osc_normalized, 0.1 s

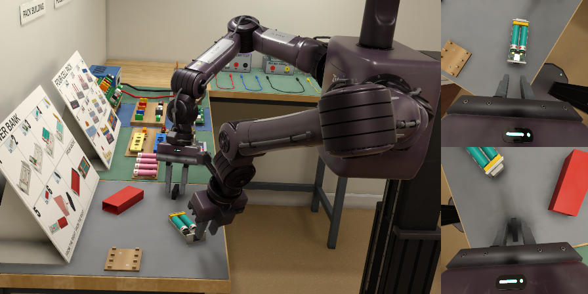R 474 -145 23, 5 28 -96, 99 -17 0, 28. L 404 124 58, 19 -38 -91, -89 -45 1, 24. Base. Camera 479 1108 639, -9 -93 -36, -100 6 7

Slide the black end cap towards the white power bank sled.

[0.000, 0.000, 0.000, 0.000, 0.000, 0.000, 1.00, 0.000, 0.000, 0.000, 0.000, 0.000, 0.000, 0.56, 0.000, 0.000, 0.000]
